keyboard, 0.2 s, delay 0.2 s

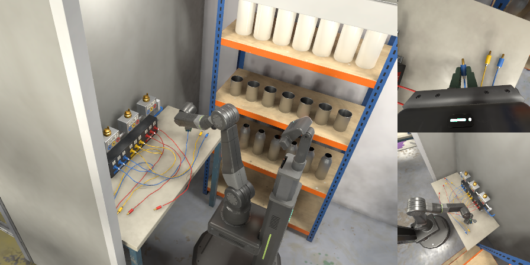R -1 1393 1626, 2 93 37, 100 0 -4, 12. Base. Camera 2256, 3 66 75, 100 -4 0

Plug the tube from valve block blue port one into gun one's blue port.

> a5 r11 s2 q1 x12
